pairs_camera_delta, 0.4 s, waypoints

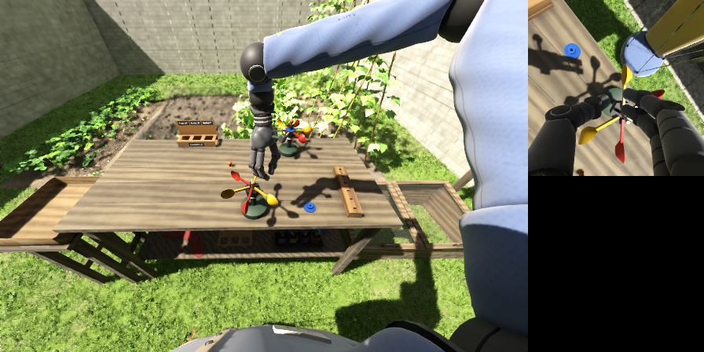R 12 -14 661, 8 87 49, -66 41 -63, 19, tips 0 -22 177, 15 20 178, -15 19 178. Base. Camera 1509, 0 -72 -70

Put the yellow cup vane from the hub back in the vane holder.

position x=-2 y=+10 z=-4 rotation rx=-0.2 ry=-30.8 rz=-30.3 grip=-1 thumb thumb_x=+0 thumb_y=+0 thumb_z=+0 index index_x=+0 index_y=+0 index_z=+0 middle middle_x=+0 middle_y=+1 middle_z=+0 | base forward=+0 left=+0 turn_left=+0.0
